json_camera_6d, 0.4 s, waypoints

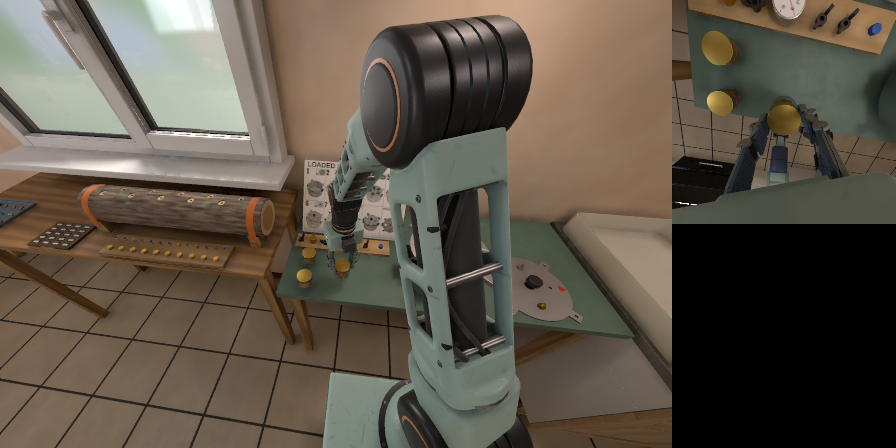R 20 131 719, 0 70 71, 94 -24 23, 50. Base. Camera 724, 0 -70 -71
{"arm": {"position": [0.020, 0.131, 0.719], "rotation": [-0.334, -0.673, 0.660, 0.943, -0.238, 0.234], "gripper": 0.050}, "base": [0.000, 0.000, 0.000]}

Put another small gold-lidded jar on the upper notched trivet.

{"arm": {"position": [0.090, 0.070, 0.690], "rotation": [-0.387, -0.660, 0.643, 0.922, -0.275, 0.273], "gripper": 0.041}, "base": [0.000, 0.000, 0.000]}
